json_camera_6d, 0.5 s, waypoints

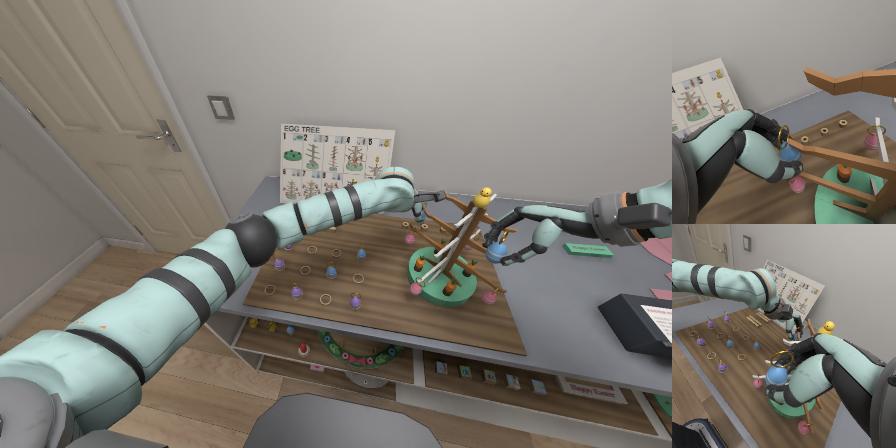R 266 44 365, -46 73 50, -12 -61 78, 23, tips 13 21 104, 19 57 105, 5 57 105. L 227 -22 609, 50 66 56, -13 69 -71, 22, tips 13 -21 104, 20 -56 105, 5 -56 105. Base. Head 10 41. Camera 584, -1 -71 -70
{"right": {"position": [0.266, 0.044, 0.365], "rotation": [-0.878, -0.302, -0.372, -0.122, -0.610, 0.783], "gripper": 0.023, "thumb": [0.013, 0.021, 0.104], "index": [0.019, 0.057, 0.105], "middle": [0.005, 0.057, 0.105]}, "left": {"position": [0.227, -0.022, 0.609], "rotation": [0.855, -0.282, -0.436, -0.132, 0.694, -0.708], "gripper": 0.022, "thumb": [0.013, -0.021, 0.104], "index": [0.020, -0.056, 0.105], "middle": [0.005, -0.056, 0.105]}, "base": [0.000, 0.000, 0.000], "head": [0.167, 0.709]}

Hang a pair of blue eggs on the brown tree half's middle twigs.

{"right": {"position": [0.371, 0.091, 0.383], "rotation": [-0.870, -0.274, -0.410, -0.137, -0.664, 0.735], "gripper": 0.008, "thumb": [0.013, 0.025, 0.103], "index": [0.019, 0.056, 0.105], "middle": [0.005, 0.054, 0.104]}, "left": {"position": [0.227, -0.021, 0.610], "rotation": [0.855, -0.282, -0.436, -0.132, 0.694, -0.708], "gripper": 0.007, "thumb": [0.013, -0.025, 0.104], "index": [0.020, -0.055, 0.104], "middle": [0.005, -0.053, 0.105]}, "base": [0.000, 0.000, 0.000], "head": [0.167, 0.708]}
